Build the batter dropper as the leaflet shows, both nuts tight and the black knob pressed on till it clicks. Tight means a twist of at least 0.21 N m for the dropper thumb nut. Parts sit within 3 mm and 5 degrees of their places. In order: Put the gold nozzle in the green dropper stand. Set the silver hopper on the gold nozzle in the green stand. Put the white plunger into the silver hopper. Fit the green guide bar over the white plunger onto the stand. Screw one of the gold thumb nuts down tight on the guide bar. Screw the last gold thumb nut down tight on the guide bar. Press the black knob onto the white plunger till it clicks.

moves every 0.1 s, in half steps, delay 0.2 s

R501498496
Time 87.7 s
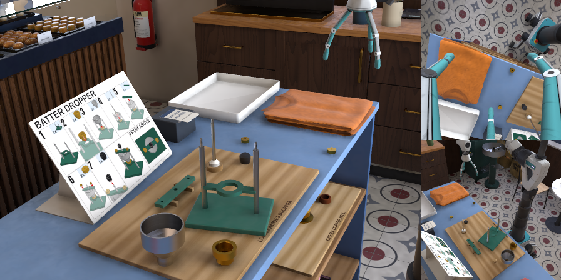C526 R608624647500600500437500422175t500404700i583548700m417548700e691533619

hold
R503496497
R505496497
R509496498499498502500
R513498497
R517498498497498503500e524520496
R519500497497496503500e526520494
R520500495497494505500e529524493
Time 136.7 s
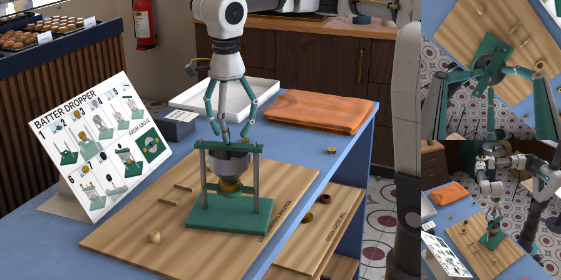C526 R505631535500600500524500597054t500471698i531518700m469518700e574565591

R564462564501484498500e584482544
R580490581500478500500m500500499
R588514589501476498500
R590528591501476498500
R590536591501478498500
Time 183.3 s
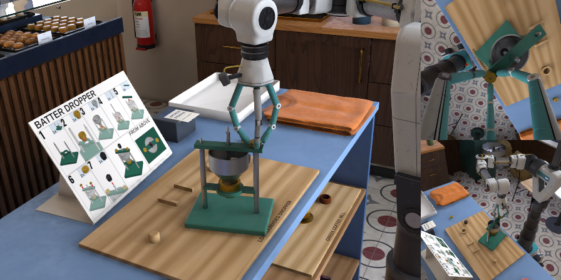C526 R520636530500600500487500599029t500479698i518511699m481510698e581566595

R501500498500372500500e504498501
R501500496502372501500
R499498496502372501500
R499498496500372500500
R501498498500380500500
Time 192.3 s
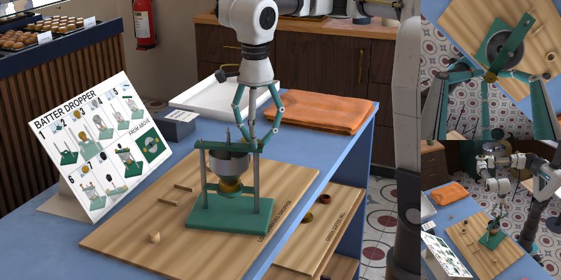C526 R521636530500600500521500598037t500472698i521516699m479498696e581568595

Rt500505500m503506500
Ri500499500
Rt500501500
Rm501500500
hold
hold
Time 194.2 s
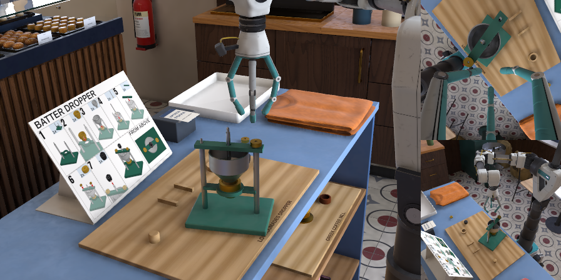C526 R520625550500600500507500600048t500470700i526515699m473515699e591563599

R497538629502472501500
R498544628502472501500
R500548628502472501500
R500550626502472501500
R498554626502472501500
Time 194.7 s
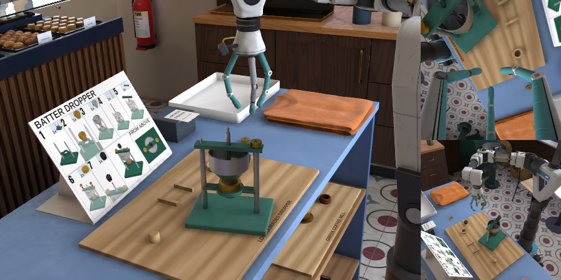C526 R520633578500600499486501599048t500470700i526515699m473516699e604566603

R499554624502472501500
R499556624502472501500
R499556624502472501500
R499558622501474502500
R498562619501474502500
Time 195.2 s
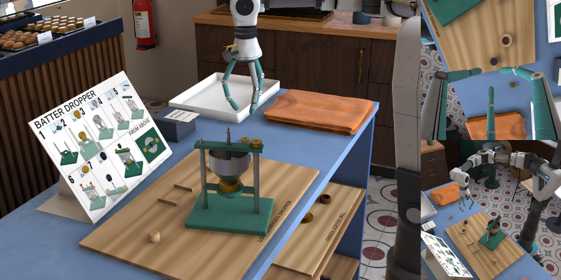C526 R520645606501600499466501594048t500470700i527515699m473516699e609570604

R499566617501474502500
R500572614502474501500
R499578609504476501500
R498584595504480501500
R499586576504484501500
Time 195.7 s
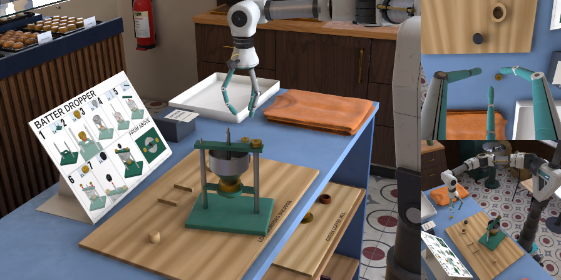C526 R520659632500600499449501586048t500470700i526515699m473516699e605576603

R500574548502488501500
R500558523
R501534504
hold
hold
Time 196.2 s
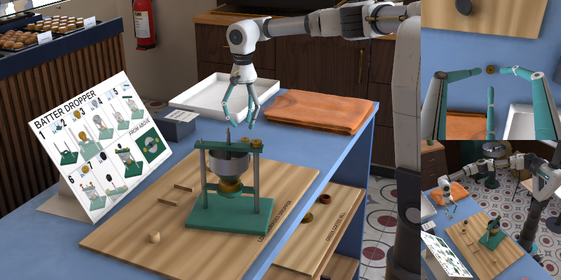C526 R520676645500600499441501581048t500470700i526515699m473516699e595584599

R501498496
hold
hold
R501512496
R502526494
R502542494
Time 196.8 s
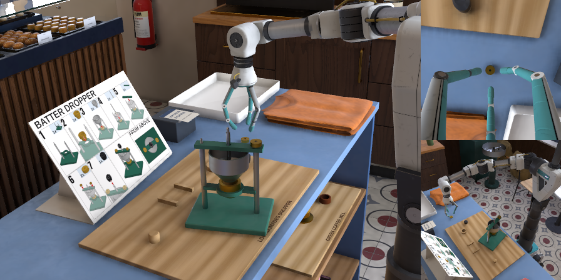C526 R520677645500600500441500581048t500470700i527515699m473516699e595585598

R501544496
R501544496
R501538496
R501524496
hold
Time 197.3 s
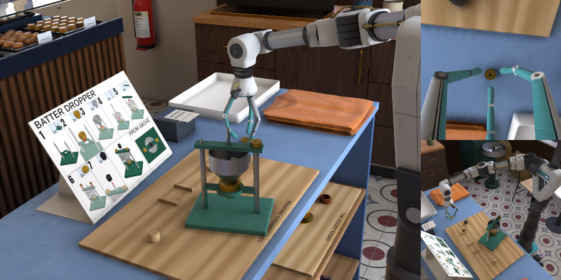C526 R520686645500600500441500581048t500470700i526515699m473516699e592589596

hold
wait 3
R503496495
hold
hold
hold
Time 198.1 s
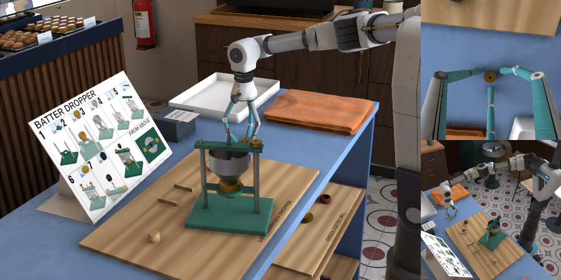C526 R520689645500600500441500581048t500470700i526515699m473516699e591591595

hold
R501494496t500506500i495498500m504497500
Rt500511500i490495500m509495500
Rt500512500i490494500m510494500
Rt500505500i496498500m509495500
Rt500504500i496498500m504498500
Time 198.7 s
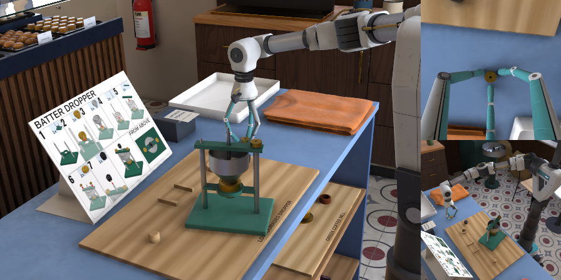C526 R520689645500600500441500581033t500478700i520512699m479512699e592591596

Rt500503499i497498499
Rt500508497i491494497m506496497
Rt500511496i486492495m512493495
R502486494t500511496i485491494m514492494
R499466489500498500500
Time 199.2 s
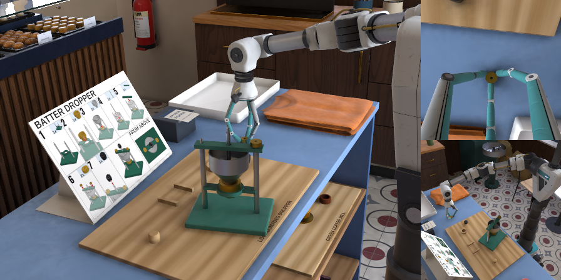C526 R520689645500600500441500581023t500483699i516510699m485509699e592590596

R496440474502494501500t500511497i485490494
R489416454500486500500m514492495
R485400432500480500500i484490494
R478398416500476500500m514491495
R473402404500472500500t500512496i483490493m515491494
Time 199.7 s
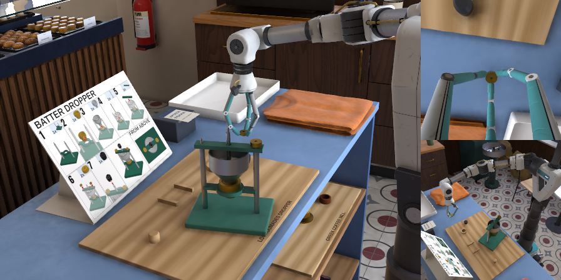C526 R519679640500600500437500578022t500483699i516509699m485509699e596587598

R473408398499470498500t500513496i482489493m516490494
R472412394499470498500t500515495i480488492m518489493
R472416394498470499500m519489493
R470420391500468500500
R471422389500468500500i480488492e480464499
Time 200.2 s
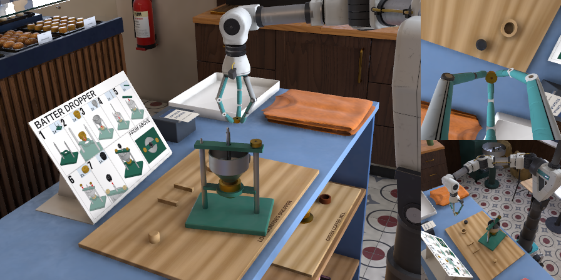C526 R513660621500600500422500563022t500484699i516509699m485509698e600577601

R469422387498466499500
R469426387498466499500
R469426387498466499500
R469428387500466500500
R468430384500466500500
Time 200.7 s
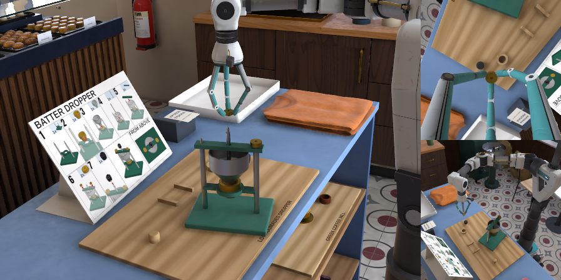C526 R506644598500600500409500542022t500484699i516509699m485509699e596570601

R469432382500466500500
R467434382498466499500
R469436380501466498500
R467440380501464498500
R466446376500464500500
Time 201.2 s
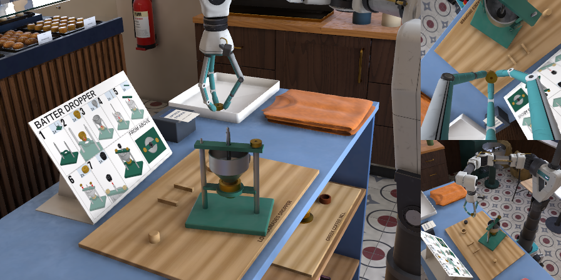C526 R499629574500600500402500518022t500484699i516509699m485509699e586564597

R466456376498462499500
R467470374498462499500
R469494387498466499500
R474524409500474500500
R485544440500482500500
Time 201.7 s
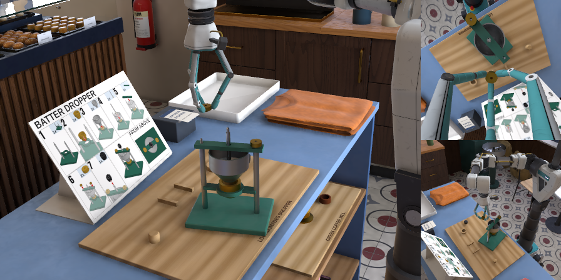C526 R491620548500600500400500491022t500484699i516509699m485509699e571559589

R494550467
R500540485
R501522496499500502500
R501508498
R501500498
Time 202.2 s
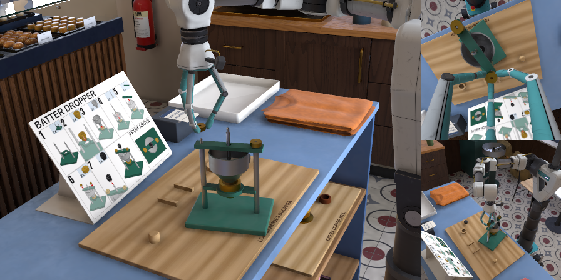C526 R489629538501600500402501481022t500484699i516509699m485509699e564563584

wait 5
R499498498
hold
hold
R501498496
hold
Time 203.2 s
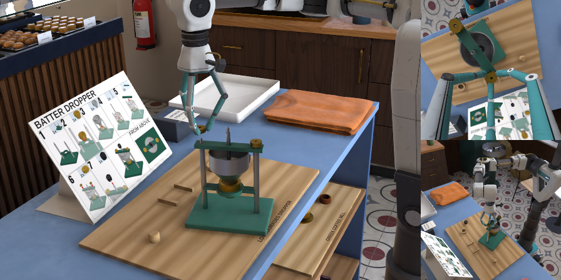C526 R488629538500600500402500481022t500484699i516509699m485509699e564563584

hold
R501504496
R503510497
R503516497
R503516497i479488491m519490492
R501516496
R501516496
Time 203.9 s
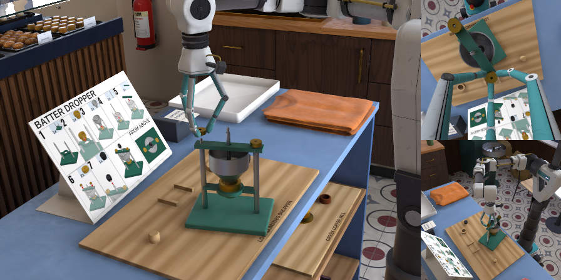C526 R489631538500600500402500481022t500484699i516509699m485509699e565564584

R501518496
R501516496
R501510496
hold
hold
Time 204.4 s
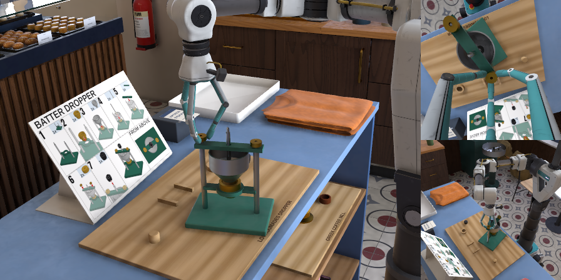C526 R489635538500600500402500481022t500484699i516509699m485509698e565566584

R501502498500518500500
R501502498500542500500
R499502498500580500500
R499502496500610500500
R499502496501630498500
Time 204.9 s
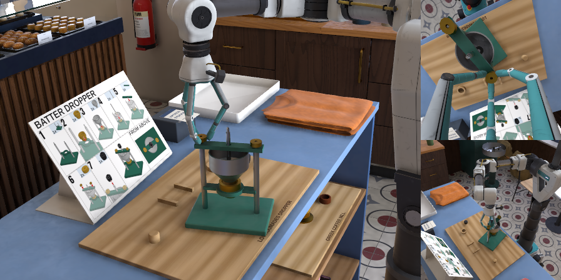C526 R489635538500600500401500490021t500484698i516509699m486509698e565567584

R499502496500638500500
R499502498500642500500t500514496i478490492m518488493
R499502498500642500500
R499502498500642500500
R499502498500642500500e500500500
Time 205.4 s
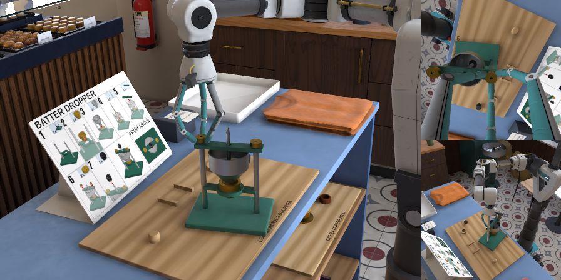C526 R489635538500600500429500571021t500483699i516509698m486509698e565567584

R499502498500642500500
R499502498500642500500
R501502498500642500500
R500502500500642500500
R500502500501642498500
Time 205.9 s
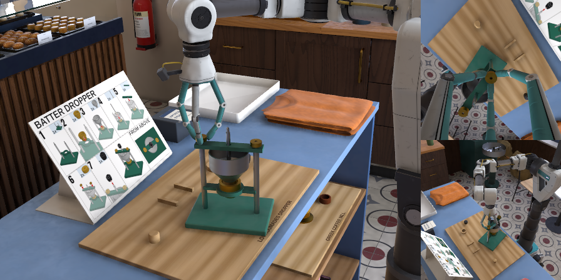C526 R489635538500600500524500597022t500483699i515509698m485508698e565567584

R500502500501642498500
R501502498501642498500
R501502498502642501500
R501502498502642501500
R501502498500642500500
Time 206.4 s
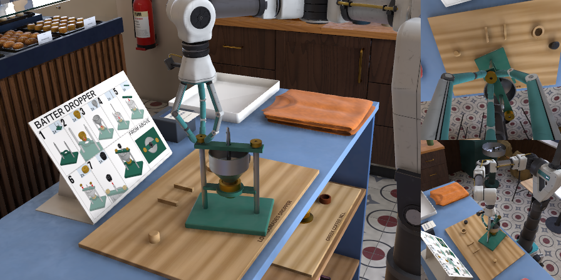C526 R488635538500600499596500529022t500483699i515509698m485508698e564568584

R501502498500642500500
R502500499500642500500
R502500499500642500500e503498503
R501500498500642500500
R501500498500640500500
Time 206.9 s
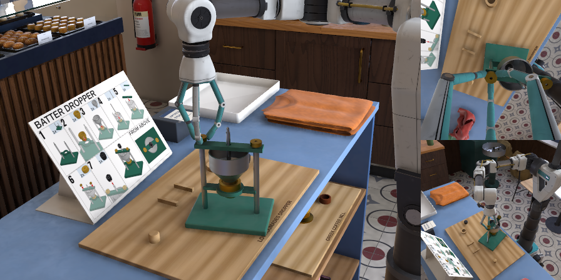C526 R488635538500600500567500426022t500483699i515509698m485508698e565569584

R501502498501640498500
R501502498500640500500
R501500498500638500500
R501500498500618500500
R501500498500594500500
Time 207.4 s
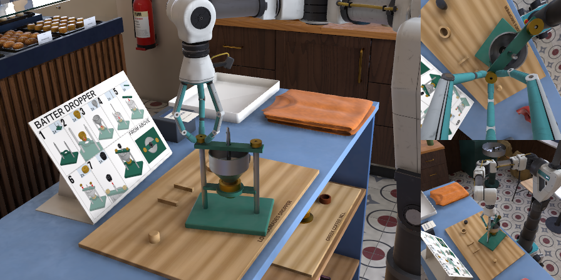C526 R488635538500600500481500402022t500483699i515509698m485508698e564568584

R501500496500558500500
hold
hold
Ri480488492m519490492
hold
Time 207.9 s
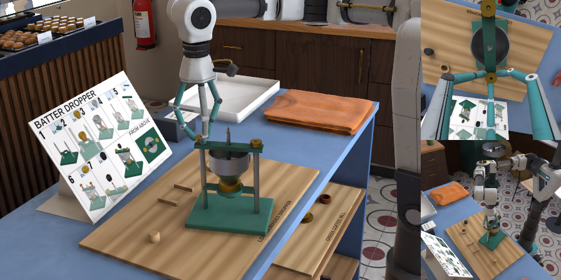C526 R489635538500600500427500431022t500483699i515509698m485508698e564569584

hold
R501500498500496500500t500507498i490494497m510495497
R501500496500494500500t500501500i499500500m500500501
R501498496500486500500t500499500i501501500m499500500
R501498496500472500500t500498500i501501500m499501500
R501496496500436500500t500498500i501501500m499501500
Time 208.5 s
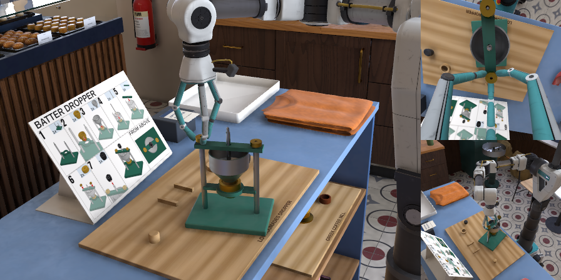C526 R489635538500600500428500431024t500483699i516510699m484509699e565569584

R501496496500398500500t500497500i502501500m498501500
R501496496500372500500t500497500i503501500m497502500
R501496496500362500500i502500500
R499496498500360500500t500498500i501500500
R499498498502358501500t500498500i501500500
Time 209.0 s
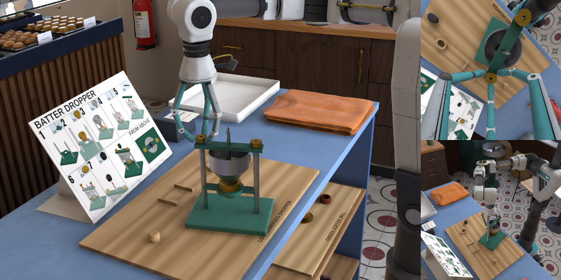C526 R489635538500600500480500402032t500478699i519512699m481511699e565569584

R501498498502358501500m499501500
R501498496502358501500
R501498496500358500500
R501498496500358500500
R501498496500358500500
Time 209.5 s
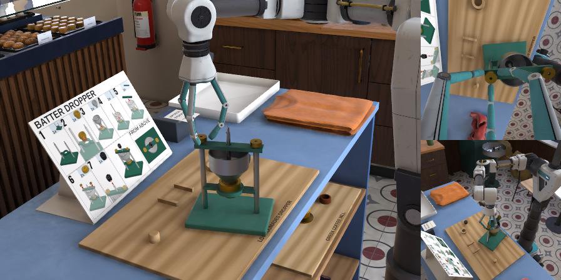C526 R489635538500600500574500433035t500476699i521512699m479512699e565568584

R501498498500358500500
R501498498500358500500
R501498498500358500500
R501498496500358500500
R501498496500358500500
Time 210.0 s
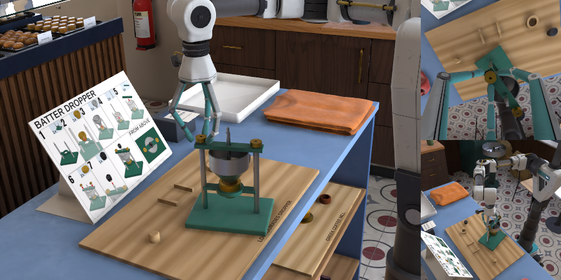C526 R489635538500600500595500530035t500476699i521512699m479512699e565567584

R501498496500358500500
R499498496500358500500
R499498496500358500500
R501498496500358500500
R501498498500358500500
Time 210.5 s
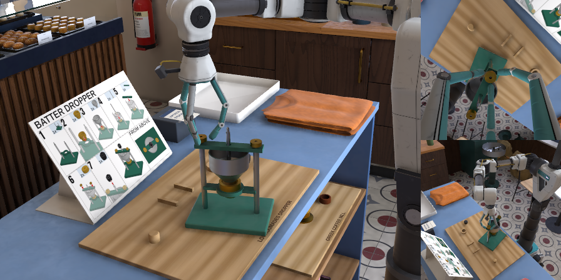C526 R489635538500600500523500597035t500476699i521512699m479512699e564567584

R501498498500358500500
R501498498500358500500
R501498496500358500500
R501498496500358500500
R501498496500364500500
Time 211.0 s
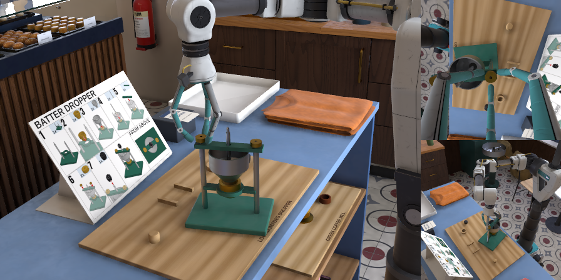C526 R489635538500600500427500569035t500476699i521512699m479512699e564566584

R501498498500404500500
R501498498500448500500
hold
R501498496
hold
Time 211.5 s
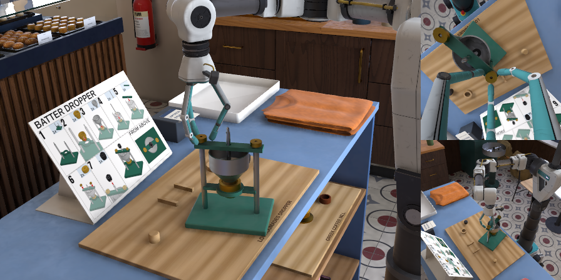C526 R489635538500600500400500502035t500476699i521512699m479512699e565566584

hold
Rt500504500i497498500m503498500
hold
Rt500504500i497498500m503498500
Rt500504500i497498500m503498500
Rt500504500i496498500m503498500
Ri500501500m503498500
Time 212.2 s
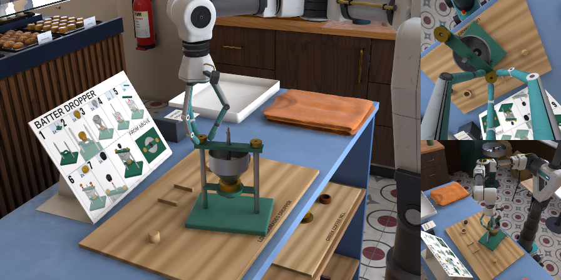C526 R489635538500600500400500502027t500481699i518510699m483510699e565566584

Rt500509497i488493496m511493496
Rt500519492i475485489m524486489
Rt500521492i472483488m527485488
hold
R499498496500510500500i472485488m525485489
R499498496500530500500m525484489
R499498496500560500500
R499498498502592501500
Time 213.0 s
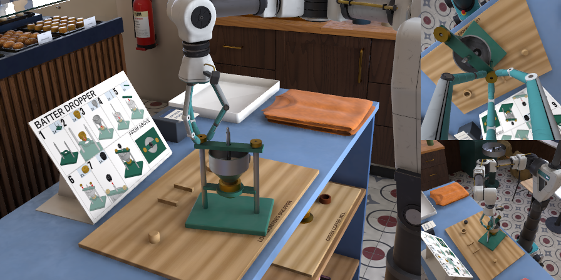C526 R489635538500600500400500503021t500484698i516508699m486509698e565566584

R499498498502616501500
R499498498500628500500t500522492i470484486m527484487
R499498498500634500500t500525490i466482484m531482485
R499498498500636500500t500528488i463480481m535480482
R499496498500636500500t500530488i462478480m537479481
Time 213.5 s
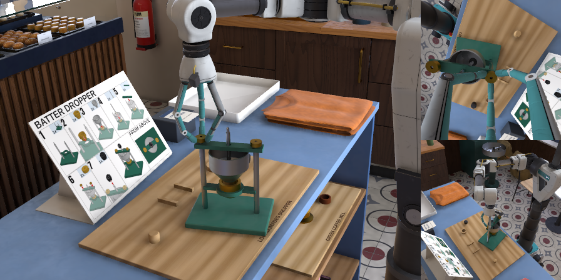C526 R489635538500600500422500562021t500484698i515509699m485509698e564567584

R501496498500634500500t500529488
R500496500500634500500
R500498500502636501500
R500498500502636501500
R501496498502636501500e503494503
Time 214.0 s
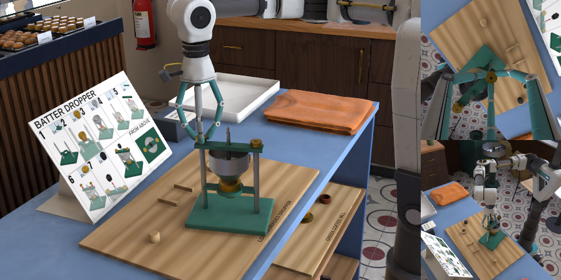C526 R489635538500600500509500600021t500484698i515508699m486509698e564567584

R500496500500634500500
R500496500500634500500
R500496500500634500500
R502498499500636500500
R502498499500636500500
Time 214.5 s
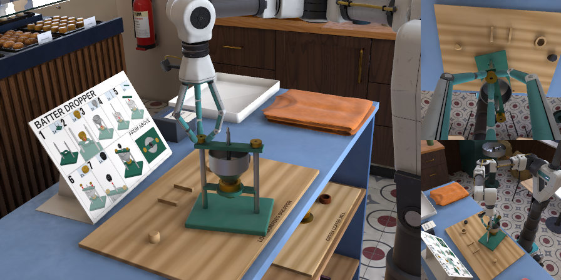C526 R488635538500600500588500547021t500484698i515509699m485509698e564567584

R502496499500636500500
R502496499500634500500
R502498499500634500500
R503498497500634500500
R503496497500636500500
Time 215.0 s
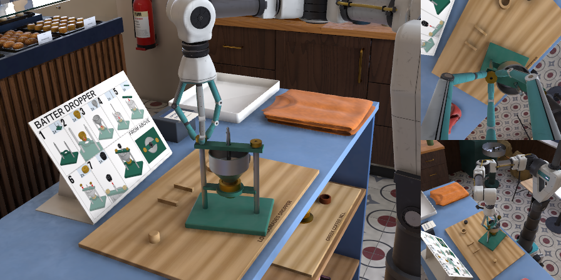C526 R488635538500600500588500452021t500484698i515509699m485509698e565568584

R501496496501636498500
R501496496501634498500
R501498496500634500500
R501498496502634501500t500521492i470483485m529482486
R501496496500624500500t500519493i472485487m526484488
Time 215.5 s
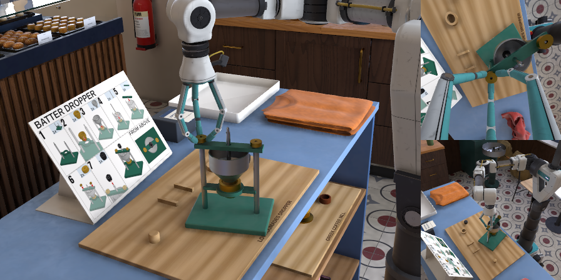C526 R488635538500600500509500400021t500484698i515509699m485509698e565568584

R501496496500604500500
R501498496500574500500
R501498496500542500500
hold
hold
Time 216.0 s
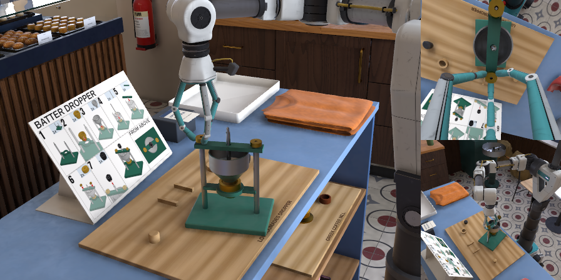C526 R489635538500600500430500429021t500484698i515509699m485509698e565569584

hold
hold
R501496496502498501500t500510497i486492495m514492495
R501496496502494501500t500501500i500500501m500500501
R501496496500486500500t500499500i501500500m499501500
R501498498500472500500t500499500i501501500m499501500
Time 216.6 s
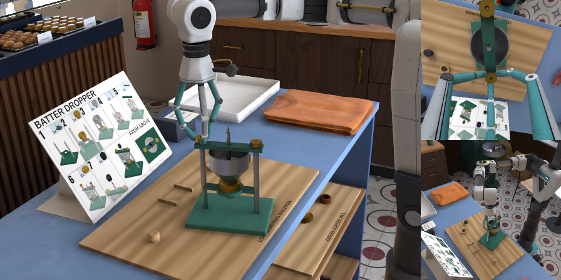C526 R489635538500600500427500432022t500483698i515509699m485509699e565569584

R501498498500438500500t500498499i502501499m499501499
R501498498500400500500t500498500m499501500
R501498496500374500500t500498500i502501500
R501498496500362500500t500498500m498501500
R499498496502358501500i502500500
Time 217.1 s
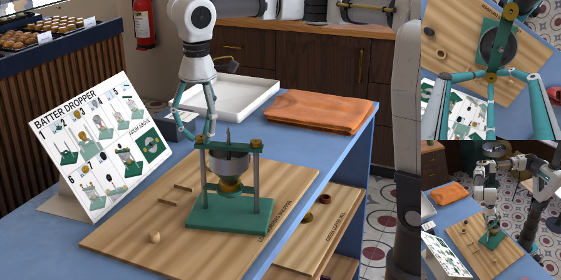C526 R489635538500600500461500408028t500480698i518511699m482510699e565569584

R499498496502358501500t500498501i502500500m498501500
R501498496502358501500t500498501m499501500
R501498496500358500500t500498501
R501498498500358500500i501501501m499501501
R501498498500358500500
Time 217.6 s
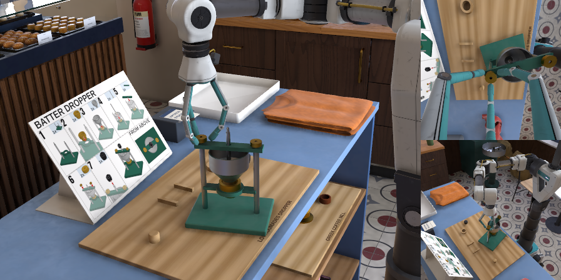C526 R489635538500600500559500419034t500477699i520511699m480511699e564568584

R501498498500358500500t500499500
R501498496500358500500
R501498496500358500500
R501498496500358500500
R501498496500358500500
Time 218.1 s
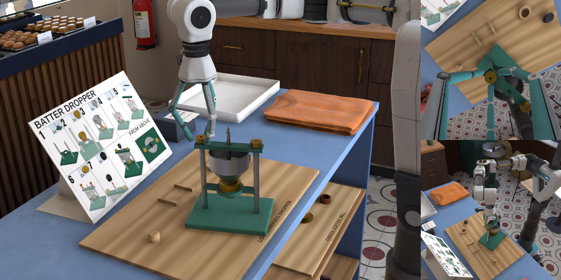C526 R489635538500600500600500510036t500476699i521512700m479512700e565568584

R501498496500358500500
R501498498500358500500
R499498498500358500500
R499498498500358500500
R501498496500358500500
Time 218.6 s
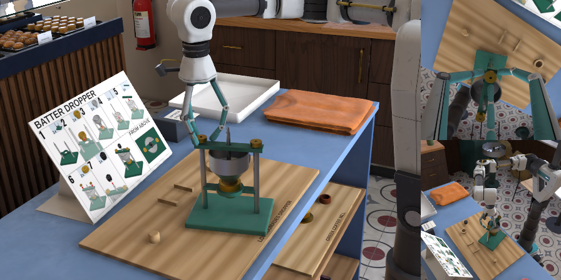C526 R489635538500600500542500591036t500476699i521512700m479512700e564567584

R501498496500358500500
R501498496500358500500
R501498498500358500500
R501498498500358500500
R501498498500358500500
